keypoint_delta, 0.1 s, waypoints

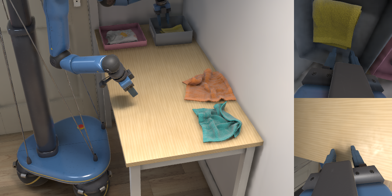R -75 1013 1429, 34 86 39, 47 21 -86, 50. L 99 1026 2157, 13 99 3, -97 14 -20, 42. Base. Camera 1093, 0 60 80, 100 0 0

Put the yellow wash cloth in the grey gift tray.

R500500500 L500505501500500501500500501 B500500500
